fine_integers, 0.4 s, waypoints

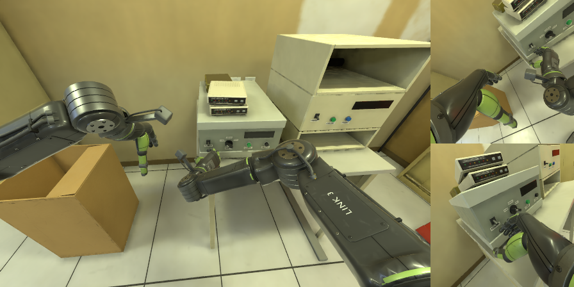R 632 -4 76, 85 24 -48, 38 -90 22, 39, tips 15 19 125, 21 74 125, 4 74 125, -12 75 122, -27 77 110. L 470 149 226, 0 0 -100, -100 0 0, 96, tips 15 12 123, 21 -106 124, 4 -106 125, -13 -107 122, -28 -104 102. Camera 109 -6 534, 79 -7 -61, -9 -100 0
63221,-419,7570,-25958,-7071,-16002,3950,1497,1944,12459,2097,7365,12522,402,7422,12525,-1246,7469,12182,-2719,7713,10956,47049,14871,22565,22196,-22205,-9,9600,1508,1198,12309,2108,-10566,12424,400,-10620,12530,-1252,-10689,12155,-2813,-10438,10222

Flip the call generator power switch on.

64615,-570,8770,-26075,-7039,-15932,3967,1507,1916,12463,2094,7401,12587,400,7441,12547,-1249,7459,12181,-2714,7704,10957,47041,14877,22593,22205,-22216,-11,9600,1508,1198,12309,2108,-10566,12424,400,-10620,12530,-1252,-10689,12155,-2813,-10438,10222
